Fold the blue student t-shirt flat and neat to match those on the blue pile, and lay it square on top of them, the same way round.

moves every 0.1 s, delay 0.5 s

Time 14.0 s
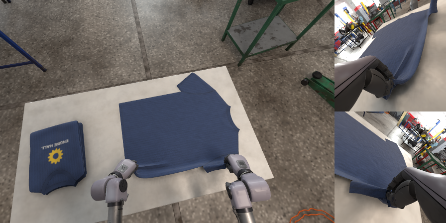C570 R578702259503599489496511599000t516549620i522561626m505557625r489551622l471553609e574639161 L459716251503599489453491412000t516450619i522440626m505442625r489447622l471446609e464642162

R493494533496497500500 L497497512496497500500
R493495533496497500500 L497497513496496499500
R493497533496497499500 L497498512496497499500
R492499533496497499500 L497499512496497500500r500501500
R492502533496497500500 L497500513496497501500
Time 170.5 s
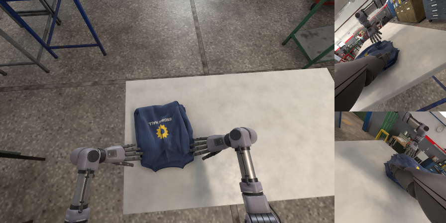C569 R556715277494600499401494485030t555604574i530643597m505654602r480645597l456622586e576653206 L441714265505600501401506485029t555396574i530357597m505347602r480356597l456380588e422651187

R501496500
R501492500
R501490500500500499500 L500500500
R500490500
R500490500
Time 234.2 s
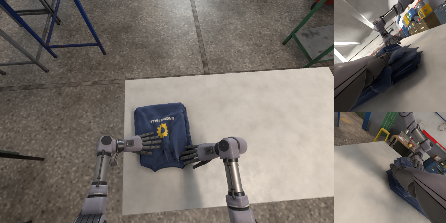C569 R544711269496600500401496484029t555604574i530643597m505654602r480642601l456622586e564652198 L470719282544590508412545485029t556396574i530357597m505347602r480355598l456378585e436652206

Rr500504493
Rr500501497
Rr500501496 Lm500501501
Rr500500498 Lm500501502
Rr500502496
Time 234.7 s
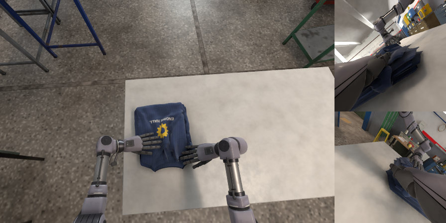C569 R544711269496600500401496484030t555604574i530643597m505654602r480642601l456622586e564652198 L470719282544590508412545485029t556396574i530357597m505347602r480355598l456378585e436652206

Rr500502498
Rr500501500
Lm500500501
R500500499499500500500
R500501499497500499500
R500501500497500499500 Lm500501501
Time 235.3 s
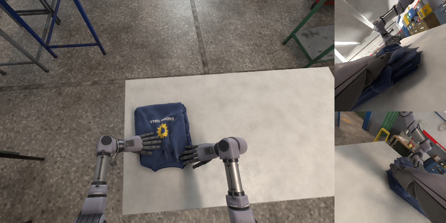C569 R544711269496600500401496484030t555604574i530643597m505654602r480645596l456622586e564652198 L470719282544590507412545485029t556396574i530357597m505347602r480355598l456378585e436652206

R500501500497500500500
R501501499496500500500 Lm500501500
R501501500496500499500 Lm500501499
R501501500497500499500 Lm500501499
R503501499 Lm500501499
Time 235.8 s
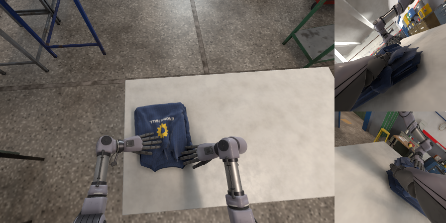C569 R544711269497600497401497484030t555604574i530643597m505654601r480645597l456622586e563652199 L470719282544589507412545485029t556396574i530357597m505346602r480355598l456378585e436652206

R505501498 Lm500500498
R505501498 Lm500500497
R505501499m500499500r500498502 Lm500499496
R505501499 Lm500497492
R505500499m500498501r500498503 Lm500496493
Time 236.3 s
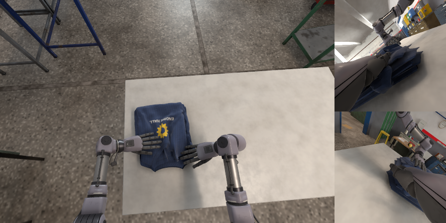C569 R545712269497600491401496484030t555604574i530643597m505654601r480645596l456622585e564652201 L470719282544589508412545485028t556396574i530357597m505348605r480355598l456378585e436652206

R505500499m500498502 Lm500499499
R505501499r500498503 Lm500501503
R505501499r500497503 Li500500499m500502505
R505501499 Lm500502504
R506501499m500498502r500497504
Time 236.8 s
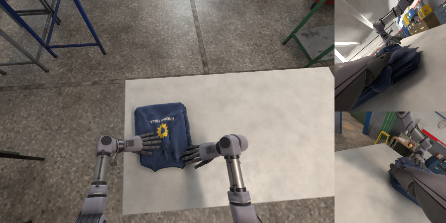C569 R547712268497600491401496484030t555604574i530643597m505654600r480646596l456622585e567652201 L469719282544590507412545485029t556396574i530357597m505346598r480355598l456378585e436652206

R506501498 Lm500501501
R505500498m500498502r500496504 Li500500501m500500501
R505501498m500499502
R505501498
R506501498m500499503 Lm500501501
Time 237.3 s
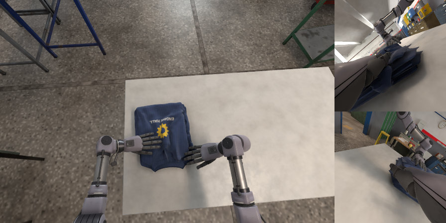C569 R550712268497600491401496484029t555604574i530643597m505653601r480646596l456622585e570651201 L469719282544590507412544485029t556396574i530357596m505347601r480355598l456378585e437652206

R506501499m500499502
R504501499
R502501499
Rm500495505 Lm500501501
Rm500500499
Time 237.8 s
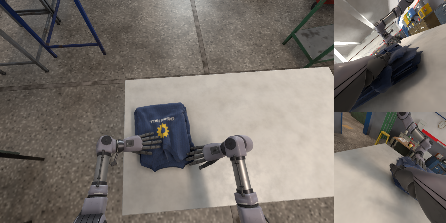C569 R552712267497600492401495484029t555604574i530643597m505654602r480645597l456622585e573651200 L470719282544590507412545485030t556396574i530357597m505346602r480355598l456378585e437652206

hold
hold
Rm500502497
Rr500499501
R501499499m500502497
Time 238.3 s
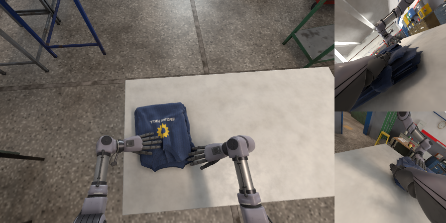C569 R553712267496600491401495484028t555604574i530643597m505652604r480644598l456622585e575650200 L470719282544590507412544485029t556396574i530357597m505347602r480355598l456378585e437652206

R501497499m500501496
R500496500 Li500501501
R499494500m500501497r500501500
R499494500m500501500r500501499
R500494500499500500500m500498503r500501499
R500494500m500499502r500502498
R500495500r500503497
R499496498501500500500
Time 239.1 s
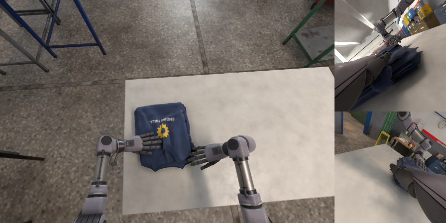C569 R553710267497600491401496484029t555604574i530643597m505653601r480643599l456622585e575650199 L470719282544590507412545485029t556396574i530357597m505347602r480355598l456378585e436652206

R498497497502500501500r500502497
R497498497502500501500
R497499497502500501500r500499500 Li500499500
R496500496502500501500r500499501
R496500496502500501500
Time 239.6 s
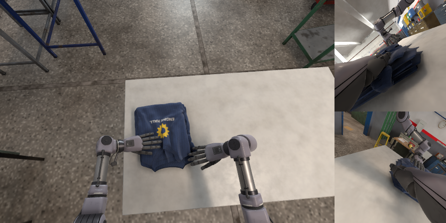C569 R553707266497600491401496484029t555604574i530643597m505653602r480645598l456622585e576650199 L470719282544590507412545485029t556396574i530357597m505347602r480355598l456378585e436652206

R495499496502500501500
R495500497 Li500500499
R495500497502500501500 Li500501500m500501500
R495500497 Lm500501500
R495500498501500501500 Lm499500500
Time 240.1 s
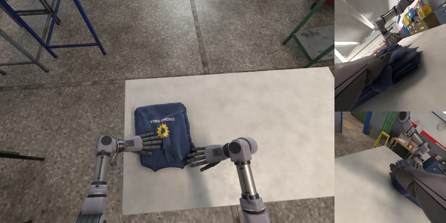C569 R551706265496600495401495484029t555604574i530643597m505653602r480645597l456622585e575650195 L470719281544590507412545485030t556396574i530356596m505347602r480355598l456378585e436652206

R494501499
R495502499
R495503499 Li500500501
R495503500
R494503501 Li500501501m500501501
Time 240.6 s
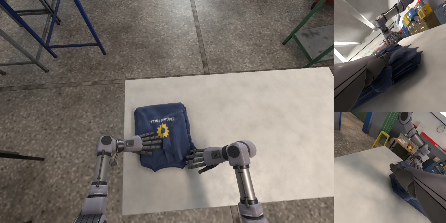C569 R549706263494600498401494484029t555604574i530643597m505653602r480645597l456622585e573650192 L470719281544590507412545485029t556396574i530357596m505347601r480355598l456378585e436652206

R495502501
R495502501 Li500501501
R496502502 Lm500500501
R496502503
R496501504
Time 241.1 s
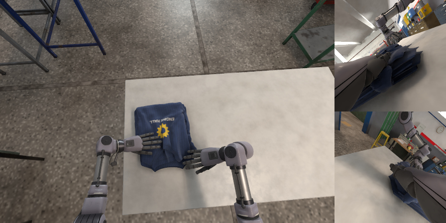C569 R546707263494600498402494484029t555604574i530643597m505653602r480645597l456622585e569650192 L470719282544590507412544485030t556396574i530356597m505346601r480355598l456378585e436652206

R496501504
R496502504 Lm500500499
R496502503
R496501503 Lm500501500
R496501504 Lm500501501
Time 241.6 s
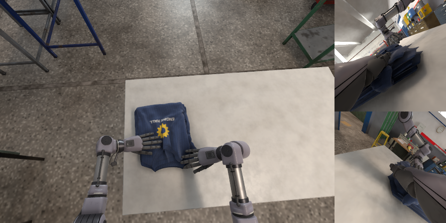C569 R543708264494600498402494484029t555604574i530643597m505653602r480645597l456622585e565651194 L470719282544590507412545485030t556396574i530357597m505346602r480355598l456378585e437652206

R496502504 Lm500501502
R496502503 Lm500501502
R496503502
R496503503 Li500500499
R496503503
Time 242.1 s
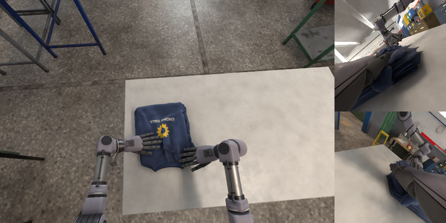C569 R541709266494600498402494484029t555604574i530643597m505653602r480645597l456622585e562652196 L470719281544590507412544485029t556396574i530357597m505346601r480355598l456378585e436652206

R496502503 Lm500501501
hold
R499501501 Li500500501
hold
hold
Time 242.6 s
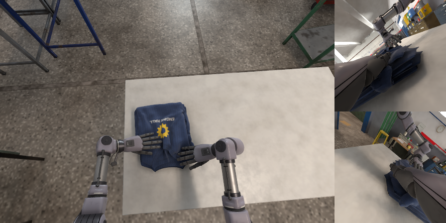C569 R539711268494600498402493484029t555604574i530643597m505653602r480645597l456622585e559652198 L470719282544590508412545485029t556396574i530357597m505347602r480355598l456378585e436652206

hold
Rm500501500
Lm500501500
hold
R500501500499500499500
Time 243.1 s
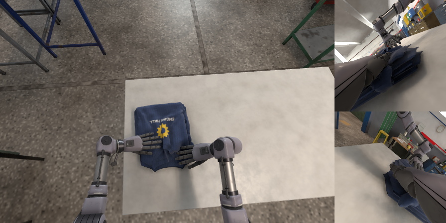C569 R538711268494600498402493484029t555604574i530643597m505653602r480645597l456622585e559652198 L470719282544590507412545485029t556396574i530357597m505347602r480355598l456378585e436652206

R500502500498500499500m500500499
R500503500497500500500
R500503499497500500500m500499501
R500502499498500499500m500498502
R501502499 Lm500500501
R503502497499500499500m500497503r500499501
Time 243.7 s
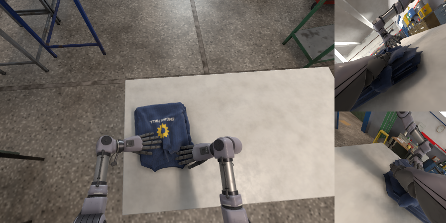C569 R538711269494600497401494484030t555604574i530643597m505654601r480645597l456622585e558652199 L470719282544590507412545485029t556396574i530357597m505347602r480355598l456378585e436652206

R505501496m500496504
R505501496
R505501496m500496505
R505501496r500499501
R505501496m500496505r500499502
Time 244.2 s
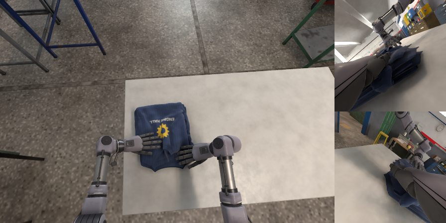C569 R538712268494600493402493484030t555604574i530643597m505655599r480645597l456622585e559652200 L469719282544590508412545485030t556396574i530357597m505346602r480355598l456378585e436652206

R505501497m500497504
R505501497
R505501496r500498502
R504501496
R504501496r500498501 Li500501501
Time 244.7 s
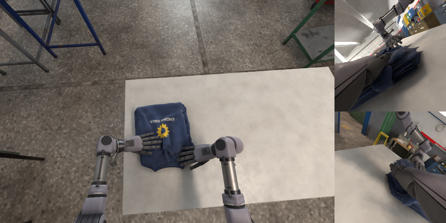C569 R541712266494600493402493484029t555604574i530643597m505653602r480645597l456622585e562652199 L470719282544590507412545485029t556396574i530357597m505347602r480355598l456378585e436652206

R505501496m500498502
R505501497
R505501497
R505501497
R505501496m500498502
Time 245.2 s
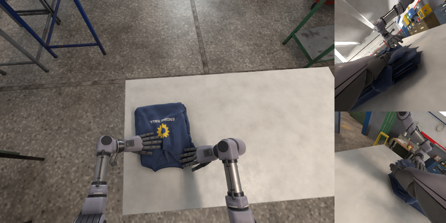C569 R543712265494600493401493484029t555604574i530643597m505653603r480645598l456622585e564652197 L469719282544590507412544485029t556396574i530357597m505347602r480355598l456378585e437652206

R504501496
R503500497
Li500500499
R501501500r500500501
Rm500499501
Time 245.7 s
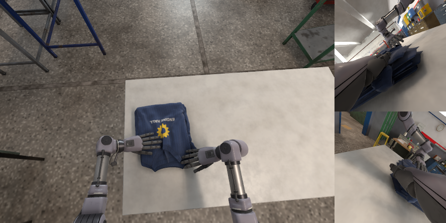C569 R545712263494600493401493484029t555604574i530643597m505653602r480644597l456622585e567651195 L470719282544590507412544485029t556396574i530357597m505347602r480355598l456378585e437652206

hold
Li500500501
hold
hold
Rr500499501
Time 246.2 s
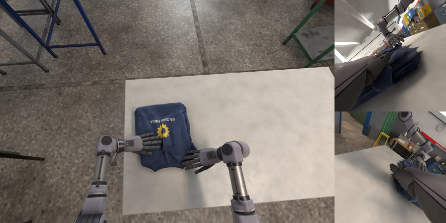C569 R546712262494600493401493484029t555604574i530643597m505653602r480645597l456622585e568651195 L470719282544590508412544485029t556396574i530357596m505347602r480355598l456378585e436652206

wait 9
Rr500499501
hold
hold
hold
Rm500499502
hold
hold
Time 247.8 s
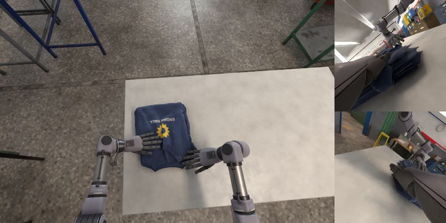C569 R546712262494600493402493484029t555604574i530643597m505653602r480645597l456622585e568651195 L470719282544590507412545485029t556396574i530357597m505347602r480355598l456378585e436652206

Rm499500500
Rm500499501
hold
Rm499500500
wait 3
Rm500500499
R500498500r500498502 L500497500
R500494500m500499500 L500491500
R500490500m500499501r500499501 L500487500
R500488500r500501499 L500485500
R500488500 L499484500
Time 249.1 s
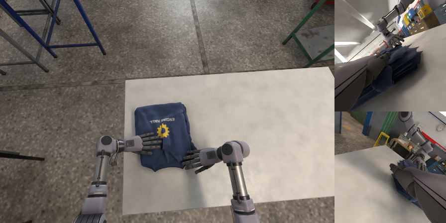C569 R546712262494600493402493484030t555604574i530643597m505654602r480645597l456622585e568651195 L470719282544590507412545485029t556396574i530357597m505347602r480355598l456378585e436652206

R500489500 L499485500
R499489501500500501500 L497486500500500501500
R498489503500500503500m500501500 L493486499
R497490507501500504500 L487487498499500502500
R494491511502500504500 L481487497
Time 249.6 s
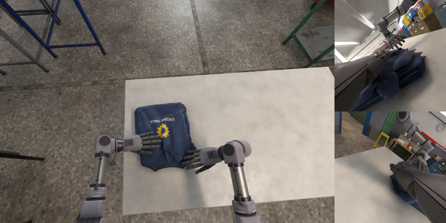C569 R546707262495600493401494484029t555604574i530643597m505653602r480644598l456622585e569651194 L469712281544590507412544485029t556396574i530357597m505347602r480355598l456378585e436652203

R491492514502500504500m500500499 L476489497500500502500m500500499
R489493517502500504500m500501498 L473492496500500502500
R490495518501500505500 L473495496499500502500
R490497516501500505500m500501498 L475498496499500502500m500499500
R491499515501500505500m500502497 L475500497500500502500
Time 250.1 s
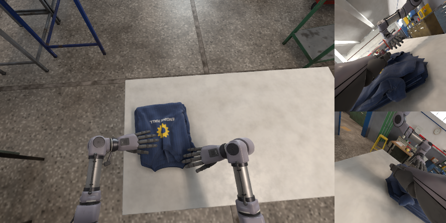C569 R544701266489599495402488484030t555604574i530643597m505654602r480644598l456622585e571650196 L462704280541591507410541485029t556396574i530357597m505347602r480355598l456378585e430651200

R490500514500500505500 L474501497500500502500
R490501514499500505500m500503497 L474500497500500502500
R490501514499500505500 L475501497500500503500
R490502512499500505500m500503496 L477501497
R490502511499500505500m500502497 L479502497499500502500
